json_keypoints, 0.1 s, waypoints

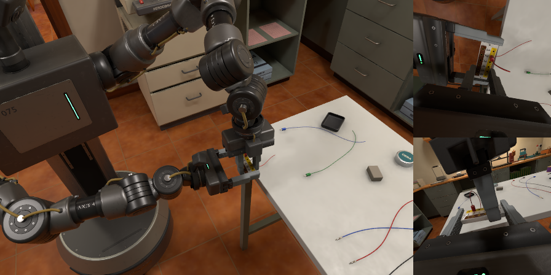R 537 398 84, 25 97 -5, 97 -25 1, 80. L 555 386 92, 9 -2 -100, 26 97 0, 30. Camera 899 96 672, -61 32 -72, 53 84 -7
{"right": {"points": [507.2, 281.9, 90.6, 489.1, 410.5, 83.8, 585.7, 385.4, 84.4]}, "left": {"points": [544.5, 388.6, 211.3, 561.9, 409.7, 91.8, 549.1, 361.6, 91.8]}}

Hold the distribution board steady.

{"right": {"points": [506.8, 282.4, 92.0, 493.8, 409.6, 84.3, 580.5, 386.9, 84.7]}, "left": {"points": [545.1, 388.9, 211.8, 558.6, 395.3, 92.4, 553.4, 376.0, 92.4]}}
